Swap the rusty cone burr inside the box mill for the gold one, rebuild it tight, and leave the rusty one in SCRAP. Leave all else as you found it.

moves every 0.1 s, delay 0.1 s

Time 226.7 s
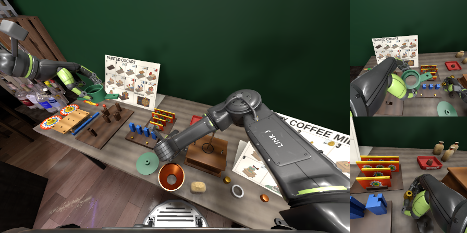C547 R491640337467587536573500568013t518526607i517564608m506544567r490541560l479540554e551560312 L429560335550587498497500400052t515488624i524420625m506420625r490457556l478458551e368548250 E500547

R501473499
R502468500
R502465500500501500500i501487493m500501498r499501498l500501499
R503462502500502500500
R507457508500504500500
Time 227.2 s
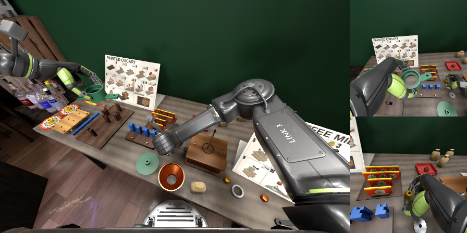C547 R491627337467587536574500568013t518526607i519564609m506544564r490542557l478541552e554551312 L429560335550587498497500400052t515488624i524420625m506420625r490457556l478458551e368548250 E500547

R511453513500506500500
R514452516500507500500
R516452519500507500500
R517453521500507500500
R517454521500507500500
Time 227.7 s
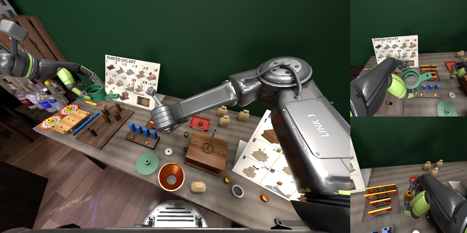C547 R497602344471587539581500559014t518526608i517564609m506545563r490542556l478542551e562536310 L429560335550587498497500400052t515488624i524420625m506420625r490457556l478458551e368548250 E500547

R517457520500507500500
R516463519500506500500
R512472514501504500500
R509481509501503500500
R505490504
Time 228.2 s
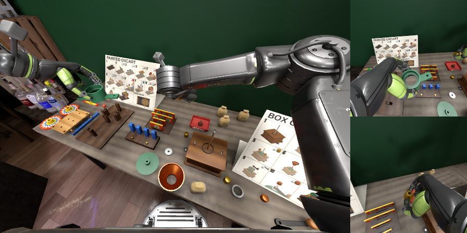C547 R505582355476587542587500550014t518526608i517564609m506545563r490542556l478542551e567527306 L429560335550587498497500400052t515488624i524420625m506420625r490457556l478458551e368548250 E500547

hold
hold
B499500499
B492501491
B480504475
